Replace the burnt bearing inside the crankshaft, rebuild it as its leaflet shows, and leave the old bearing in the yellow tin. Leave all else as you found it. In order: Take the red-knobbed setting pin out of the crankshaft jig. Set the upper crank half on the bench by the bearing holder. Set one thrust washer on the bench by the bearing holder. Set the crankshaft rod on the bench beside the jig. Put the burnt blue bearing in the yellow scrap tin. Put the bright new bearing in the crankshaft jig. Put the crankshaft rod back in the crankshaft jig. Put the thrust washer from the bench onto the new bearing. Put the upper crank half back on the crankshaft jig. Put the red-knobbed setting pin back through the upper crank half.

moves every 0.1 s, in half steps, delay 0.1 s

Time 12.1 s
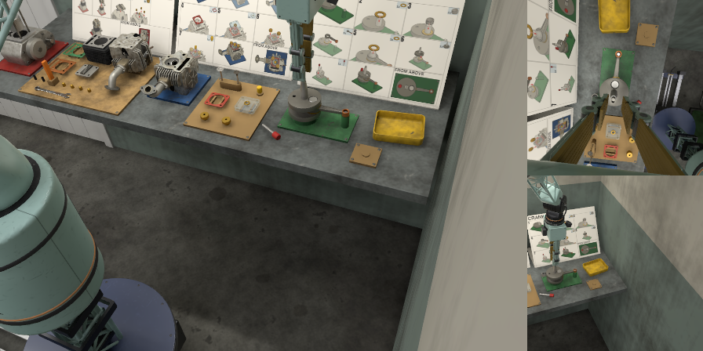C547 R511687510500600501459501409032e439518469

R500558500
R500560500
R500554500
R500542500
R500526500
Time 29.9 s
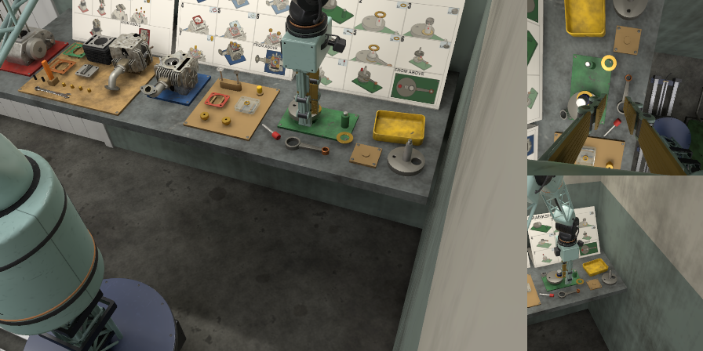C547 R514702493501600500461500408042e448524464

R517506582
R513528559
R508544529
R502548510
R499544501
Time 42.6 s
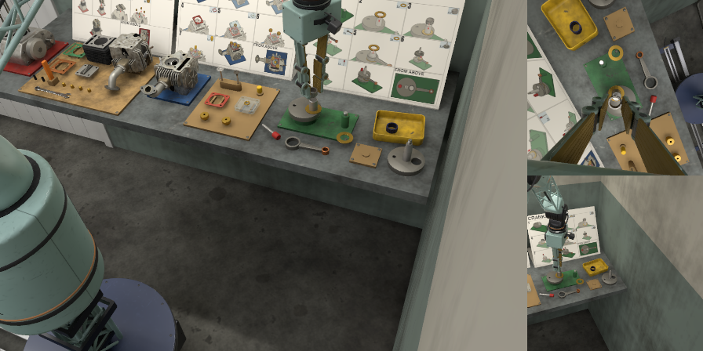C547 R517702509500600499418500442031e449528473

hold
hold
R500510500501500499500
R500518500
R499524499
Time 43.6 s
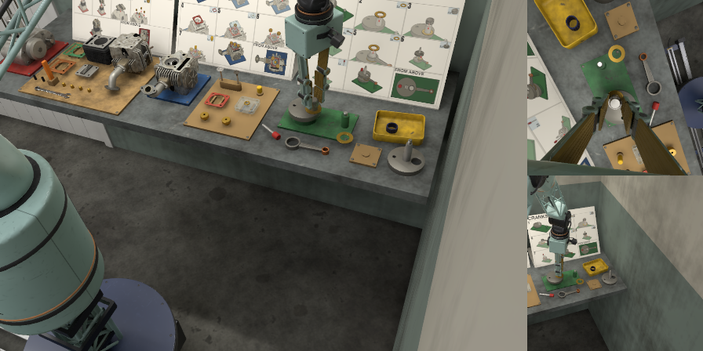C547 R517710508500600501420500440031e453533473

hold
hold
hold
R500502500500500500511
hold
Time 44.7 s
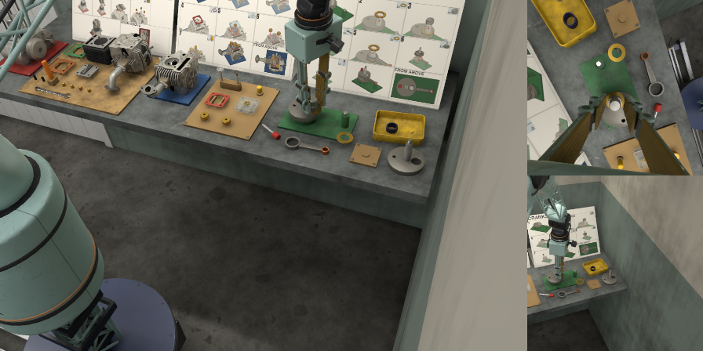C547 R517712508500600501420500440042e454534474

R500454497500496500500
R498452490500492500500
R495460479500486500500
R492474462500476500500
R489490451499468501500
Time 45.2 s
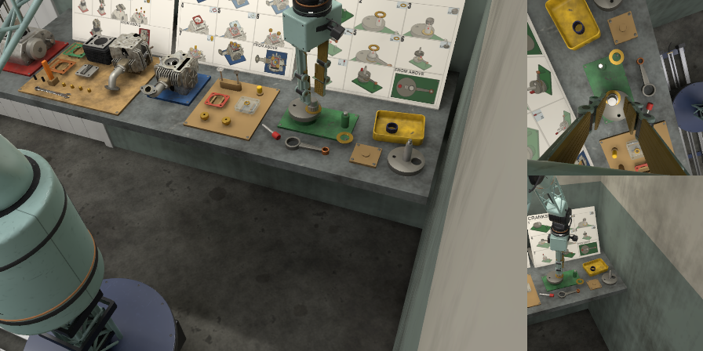C547 R517702505501600501425501434042e449527470

R487504444499464501500
R487516441499464501500
R485530437499464501500
R485544437499466501500
R485558440497472500500
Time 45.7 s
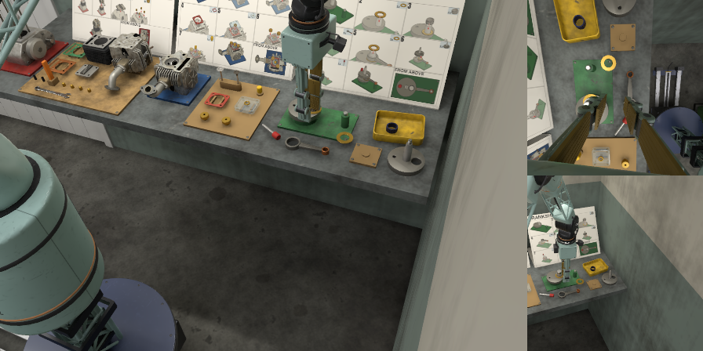C547 R513705490500600501450501414042e450524462

R489562451497480500500
R492552468499490499500
R497532483499496499500
R498512493
hold
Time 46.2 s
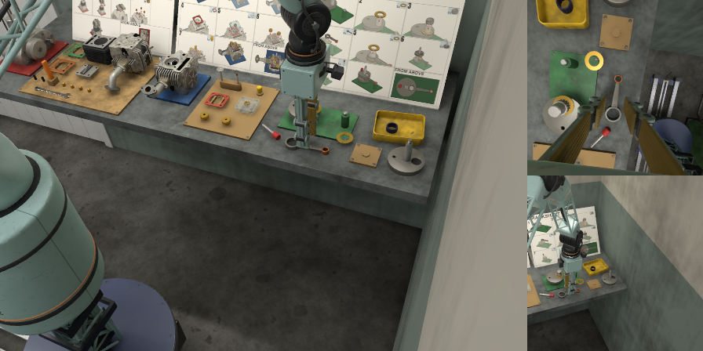C547 R511717480500600501461501408042e457530459

hold
hold
R501518501499500501487
R501534501
R501540501
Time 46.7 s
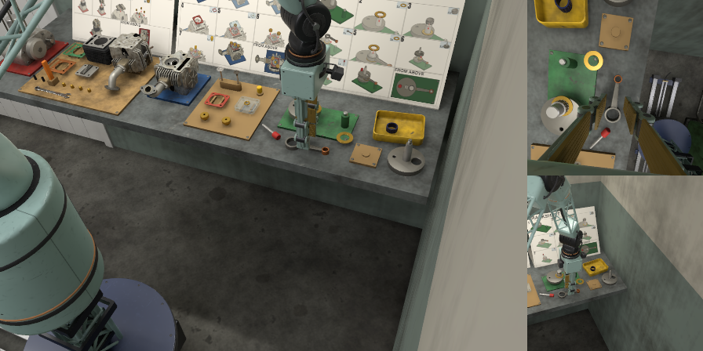C547 R511719480500600500461500408041e458531459

R499526499
R499512499
hold
hold
R501500501500500500471
hold
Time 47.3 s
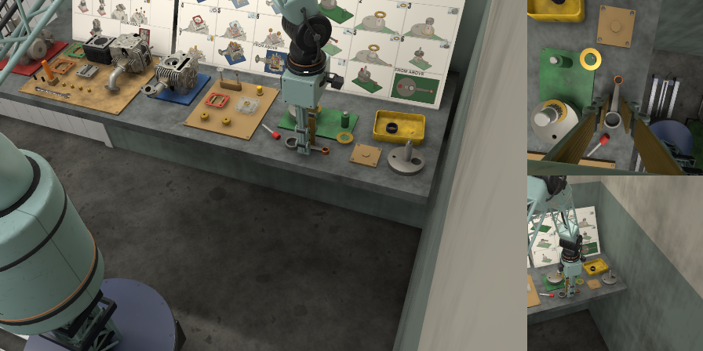C547 R511724480500600500461500408029e461535461

hold
hold
hold
hold
R500496500
R500476500
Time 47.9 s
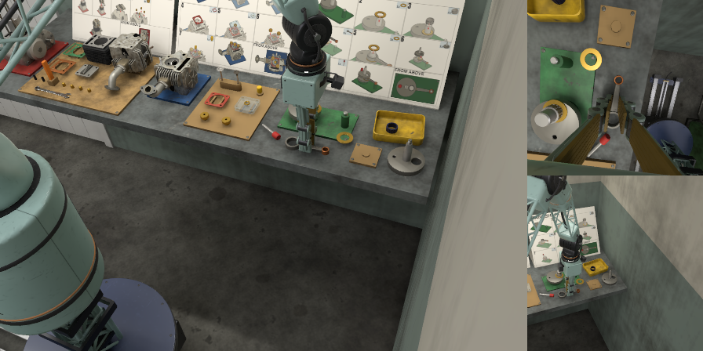C547 R511724481500600500461500408015e461535461

R503452503
R509426514
R519414529
R533418550
R544436567
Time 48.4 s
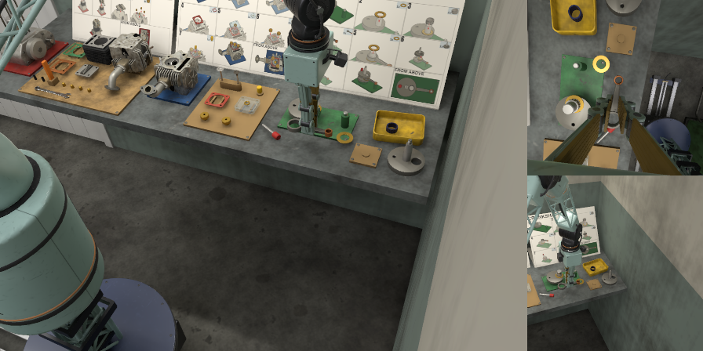C547 R514709484500600500461500408015e454527460

R552466579500500500500
R552486579
R544502564
R530508544
R515508522
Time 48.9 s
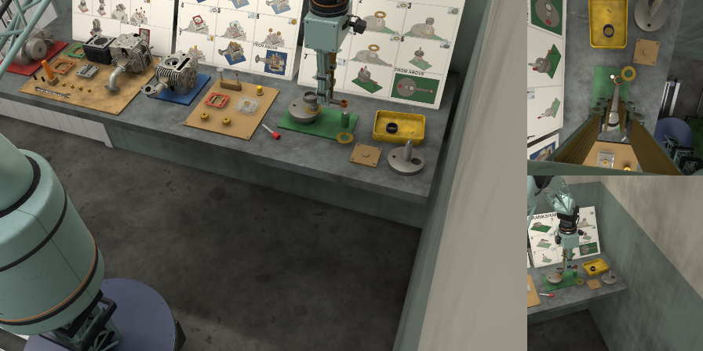C547 R526702502499600498461498408015e454531468

R504504507
hold
hold
R500508500
R500516500500500503500
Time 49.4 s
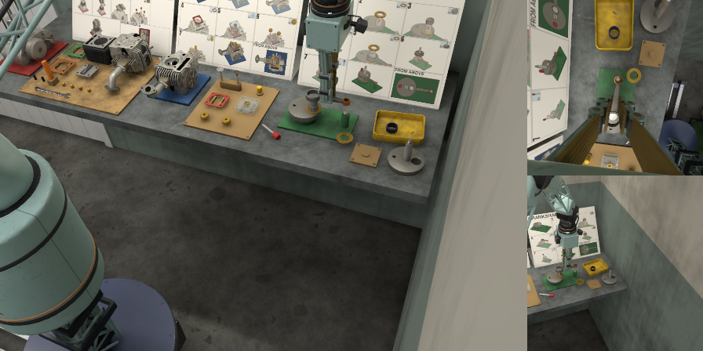C547 R527703504500600500461500408015e455532469

R501524499
R501524499
R500524500
R500526500
R500524500
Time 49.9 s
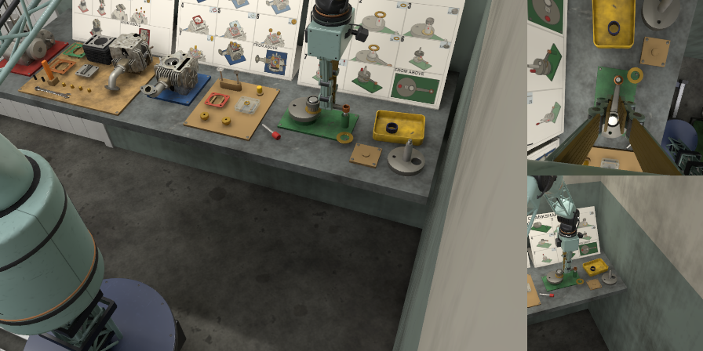C547 R527709504499600500461500408015e458536470

R500520500
R499510499
hold
hold
hold
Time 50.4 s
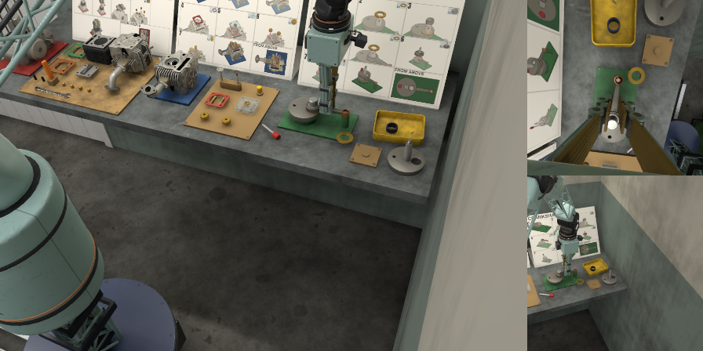C547 R527712504499600500461500408015e459538471

R500502500500500500540
R500502500500500500540
R500502500500500500540
R500502500500500500540
R500502500500500500540
R500502500500500500539
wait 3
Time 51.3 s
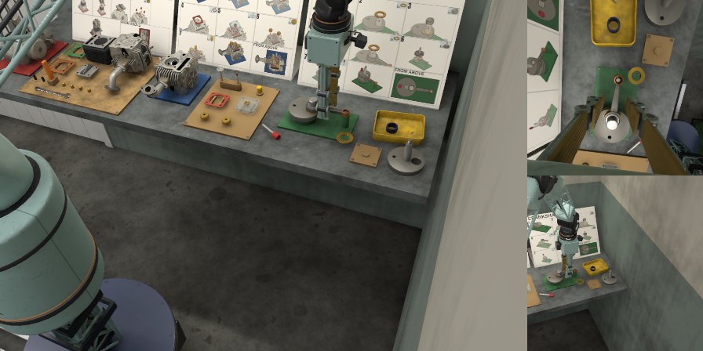C547 R527713504499600500461500408056e459538471

hold
R503490494500504500500
R509474484500510500500
R515464473500520500500
R519468468500530500500
R519480468500536500500
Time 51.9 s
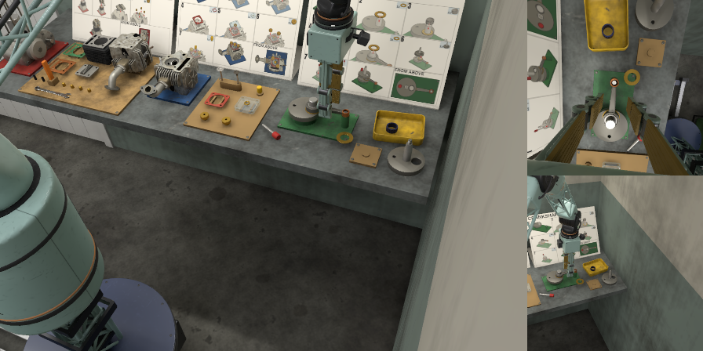C547 R528708501499600500454500411056e458535468

R517486470499540499500
R517492470499540499500
R515496473500540500500
R515502473500540500500
R516508471499540499500
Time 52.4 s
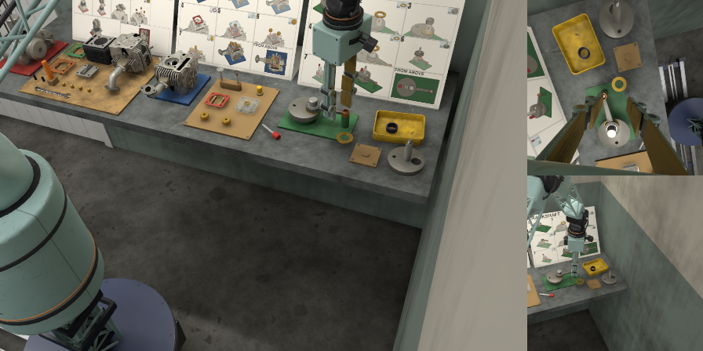C547 R533705493500600501427500432056e459534462

R517514470499538499500
R517522470499536499500
R515530473500530500500
R512538478500518500500
R508538486499508499500
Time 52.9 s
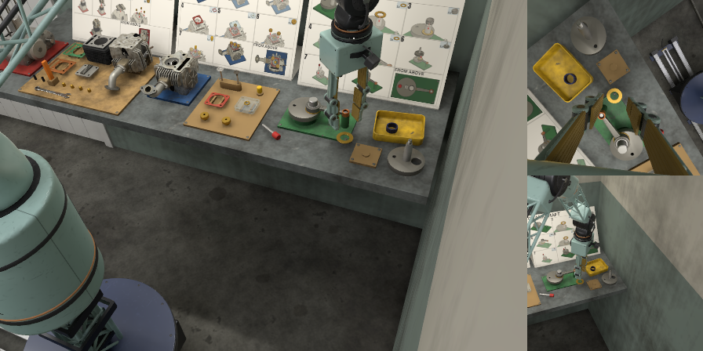C547 R537709486500600501408500460056e463537458

R503534494499502499500
R499522499
hold
hold
hold
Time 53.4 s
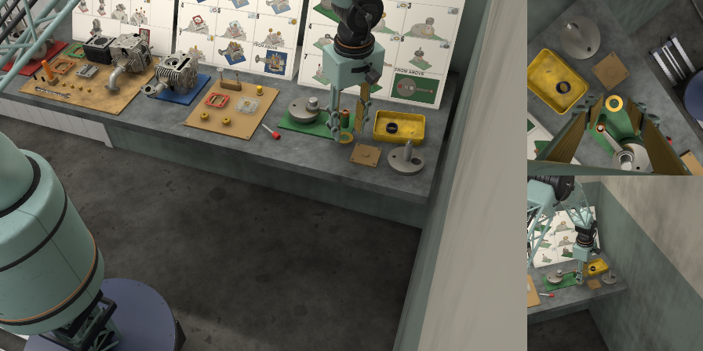C547 R538716484500600500407500463056e467541458

hold
R501508501
R503514503
R501524501
R499526501
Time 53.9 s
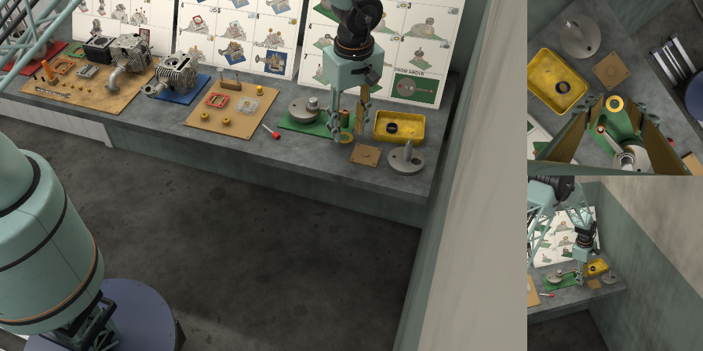C547 R538718484500600500407500463056e467542459

R500526500
R500522500
R500512500
hold
R500500500
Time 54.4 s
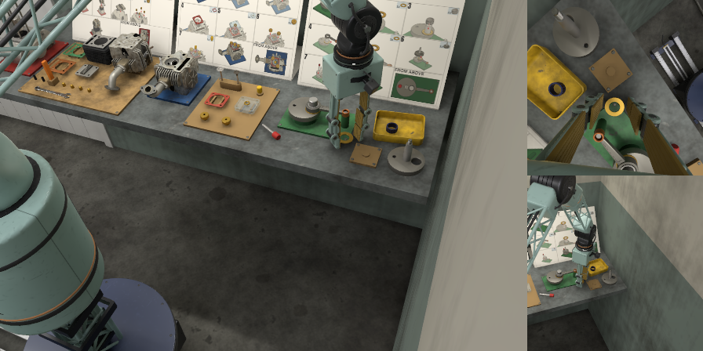C547 R538723484500600500407500463056e470546460

hold
R500500500500498500478
R500500500
hold
hold
hold
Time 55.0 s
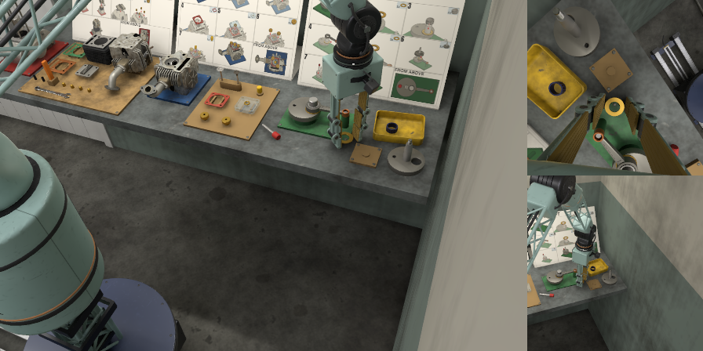C547 R538723484500600500407500462045e470546460

hold
R500496500
R500480500
R499458501
R493438507500492500500
R489430514500484500500
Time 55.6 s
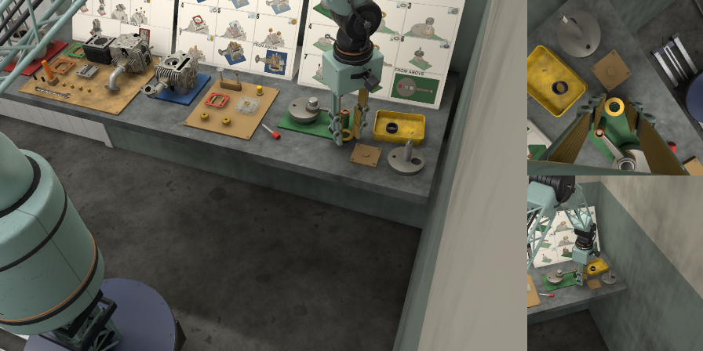C547 R538719484501600500407501462044e468543459

R484438523500474503500
R480454527500466503500
R475470532500462503500
R474478533499462501500
R473484535500462500500
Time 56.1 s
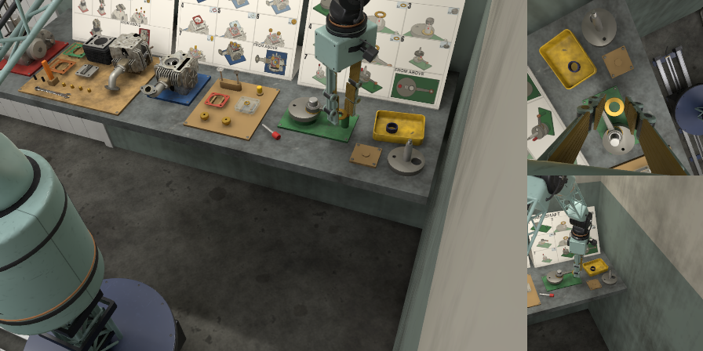C547 R534706490500600501419501441044e460533461

R473490535501462501500
R470492535501464501500
R470494538501464501500
R470500538499464501500
R470502538500466503500
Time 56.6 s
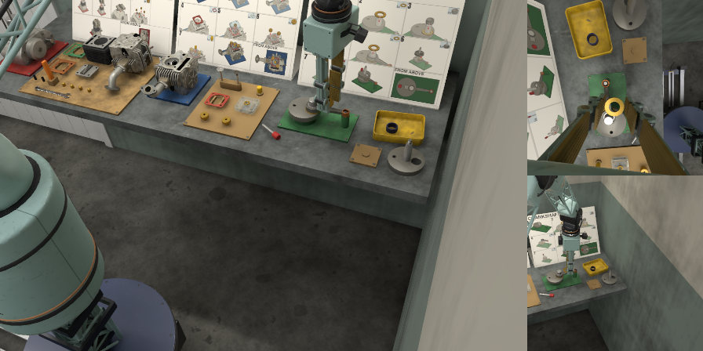C547 R526703499501600500443501418044e454530466

R471508536501476501500
R477508528501486501500
R486506517501492501500
hold
hold
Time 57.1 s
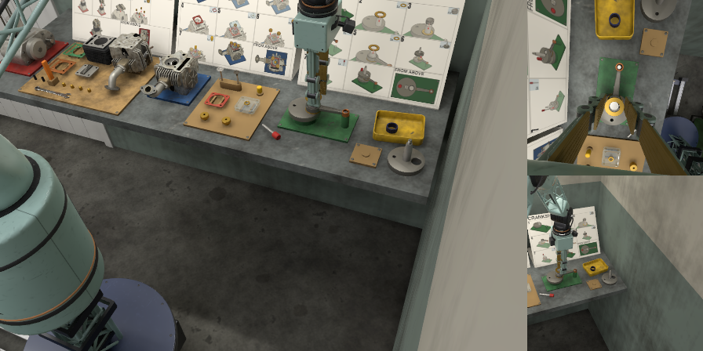C547 R520704507500600500461500408044e452530471

hold
R499506499501502499500
R499510499
R500516500
R501520499
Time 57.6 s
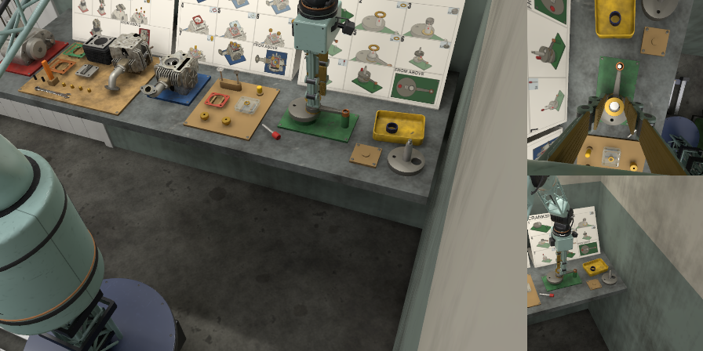C547 R520705507500600501460501408044e452531471

R501524499
R500524500
R500516500
hold
R500502500
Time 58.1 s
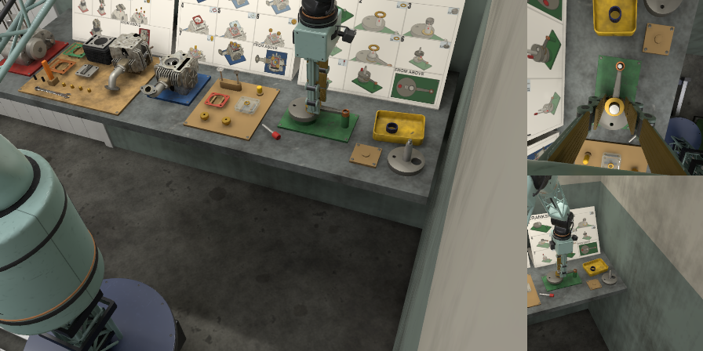C547 R520710507500600501460501408044e455534472

hold
R500502500500500500512
hold
hold
hold
hold
